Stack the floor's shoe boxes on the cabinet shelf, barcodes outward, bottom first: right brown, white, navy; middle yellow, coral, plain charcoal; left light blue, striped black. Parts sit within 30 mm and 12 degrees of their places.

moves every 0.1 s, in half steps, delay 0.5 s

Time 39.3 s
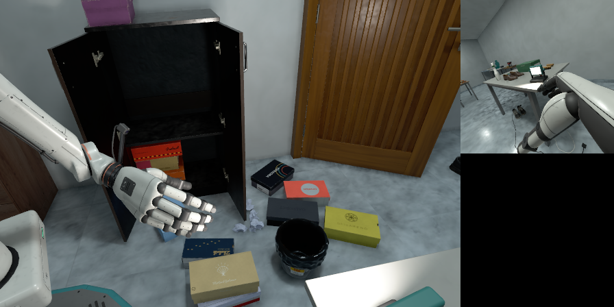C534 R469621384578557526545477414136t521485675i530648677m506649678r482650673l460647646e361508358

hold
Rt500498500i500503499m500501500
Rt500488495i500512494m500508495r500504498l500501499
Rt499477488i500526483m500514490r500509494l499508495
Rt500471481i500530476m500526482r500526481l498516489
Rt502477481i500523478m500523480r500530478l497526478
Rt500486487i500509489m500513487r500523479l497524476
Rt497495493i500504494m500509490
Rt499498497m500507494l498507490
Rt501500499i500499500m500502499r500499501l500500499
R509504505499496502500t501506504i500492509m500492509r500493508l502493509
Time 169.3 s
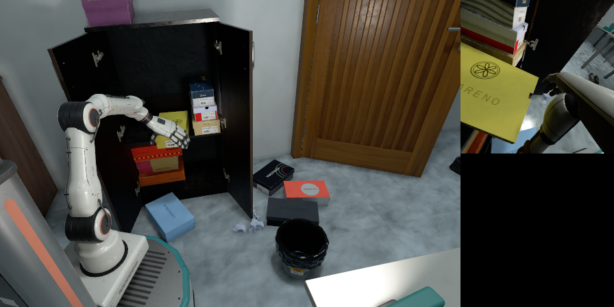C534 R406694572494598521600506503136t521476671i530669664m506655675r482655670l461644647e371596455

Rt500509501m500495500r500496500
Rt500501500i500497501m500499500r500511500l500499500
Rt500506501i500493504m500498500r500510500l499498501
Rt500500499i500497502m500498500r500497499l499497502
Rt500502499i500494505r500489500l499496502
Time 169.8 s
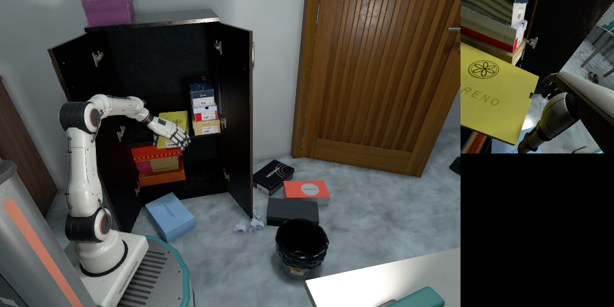C534 R406694572494598521600506502136t521488676i530669663m506638678r482638673l460643648e371596455

Rt500501499i500490507r500496500l500495502
Rt500503500i500488508r500496500l500498501
Ri500488507l500502499
Ri500489505r500497500l500501500
Ri500488503l500499501
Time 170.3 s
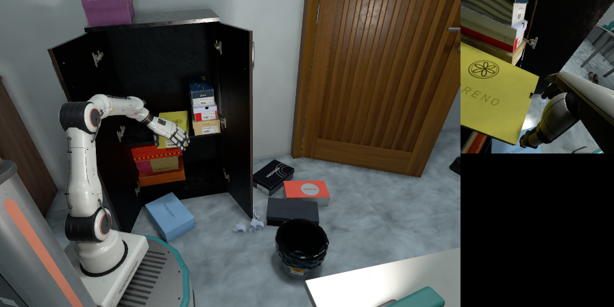C534 R406694572494598521600506502129t521498677i530664666m506633678r482642673l461641649e371596455

Ri500491501l500496502
Ri500491500l500497501
Ri500495500l500498501
Ri500495500
Rt500509501i500496501m500497500
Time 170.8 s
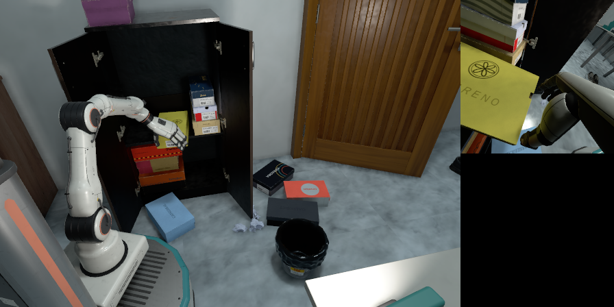C534 R406694572494598521600506502119t522500677i530648677m506633678r482633673l461639650e371596455

R500498500t500520501i500492502m500494500
R499498510t500498500i500499500m500501500
R499498523m500503500
R503498530
R507498531500498500500
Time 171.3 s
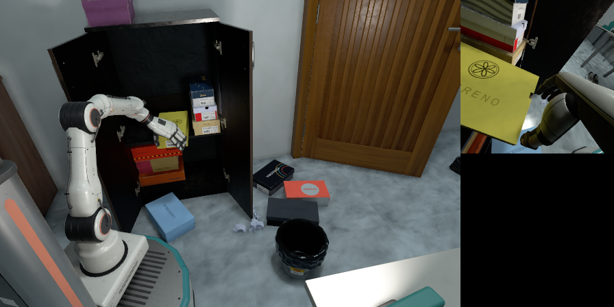C534 R406694572494598521600506502112t522500677i530635678m506633678r482633673l461634653e371596455

R514498538500494500500
R520498546500492500500t501501500m500499500
R521498548502492501500t501505500i500498500m500498500
R521498548502492501500t501509501i500496501m500497500
R522496546502492499500m500498500
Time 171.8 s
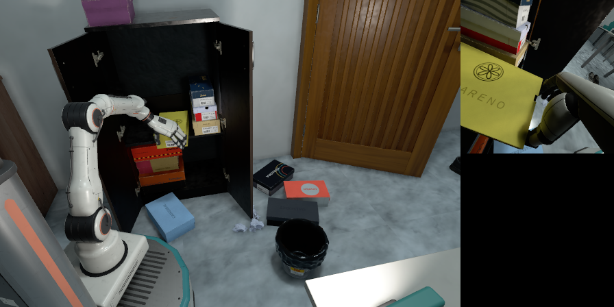C534 R406695576494598521600506502109t521501677i530632678m506632678r482633673l461634652e371598459

R521498548502492499500t501502500i500499500m501500500
R515498548502492501500t500498499m500501500
R511498547502494501500t500496499i501502499
R503496539t500496500m500501500
R497498530t501497500i500502500m500501500
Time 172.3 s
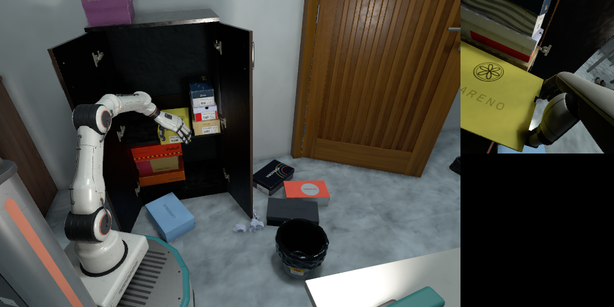C534 R411695588492598519599506509103t521505677i529630679m506630678r482633673l461634652e374604468

R497498518t501497500
R499498502i500501500m500501500
R503494482
R506490464
R509486448t500498500i500501500m500501500
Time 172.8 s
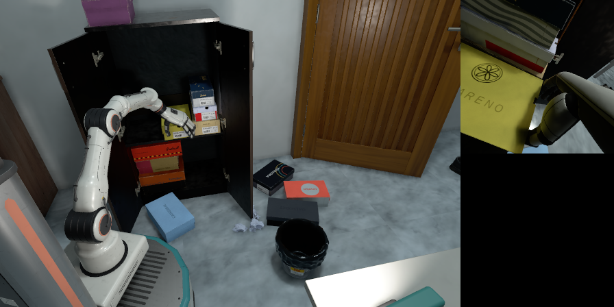C534 R414695601491598519599507515103t520505677i530629678m506630678r482633673l461634652e376612477

R512482439
R514482433
R512484433
R509486440
R511486449
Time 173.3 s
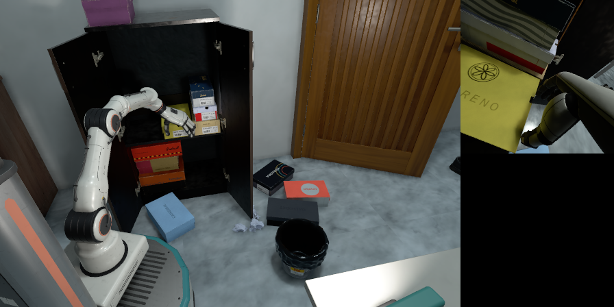C534 R414694600491598520599506515107t521503677i530631678m506631678r482633673l461634652e376611476

R508490461
R504492472
R503496484
R502496492
hold
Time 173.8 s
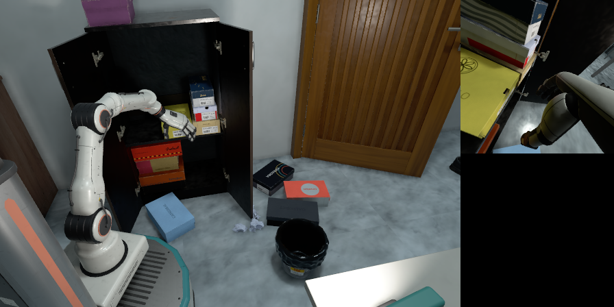C534 R418690583491597521599506515110t521501677i530632678m506632678r482633673l461634652e376599461

hold
hold
R509516498496494499500t500496500i500504500m500504500r500504500l500503499
R518534497495488496500
R527554493491482495500t500492500i500508500m500508500r500508500l499507497
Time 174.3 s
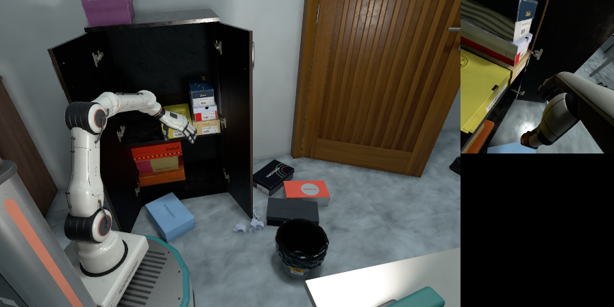C534 R419688576491598520599506515110t521501677i530632678m506632678r482633673l461634652e375596455

R529564492490478493500t500489499i500512499m500512500r500511500l499510495
R533576489490474493500t500486497i500515497m500515498r500514498l499512494
R534582485489472495500t500484494i500515494m500516495r500516494l500514491
R533586479487472494500t500482491i500514492m500516491l501511493
R530588476487470494500t501485490i500514491m500514490r500511493l500513490
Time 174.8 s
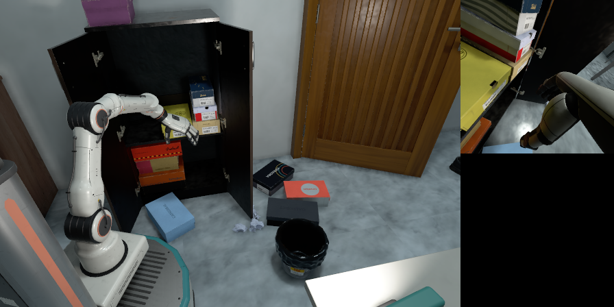C534 R421694576492598516598505521118t521497677i530636678m506636678r482637673l461636652e376597457

R524586474489470497500t502491493i500510492r500510493l499511492
R523586471490470497500t498497497i500505496r500508495l499506495
R519586466490470497500t499499499l499504496
R515586463490470499500
R512586460490470499500l500501499
